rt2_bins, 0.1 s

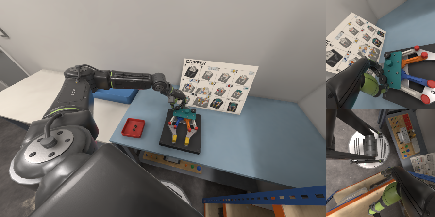R 1 -252 756, -43 -49 -76, 48 59 -65, 96, tips 15 -12 123, 21 106 124, 4 106 125, -13 107 122, -28 104 102. L 495 208 939, 1 -1 -100, -81 59 -1, 33, tips 21 -23 125, 23 -72 125, 5 -69 125, -10 -42 58, -22 -42 52. Base. Head 33 49. Camera 85 43 1424, 55 36 -76, 55 -84 0

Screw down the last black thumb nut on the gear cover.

0 128 128 128 128 128 128 0 128 128 128 128 128 128 128 128 128 128 128 128 128 128 128 128 128 128 128 128 128 150 127 127 128 128 128 128 128 128 128 128 128 128 128 129 128 128 128 128 128 128
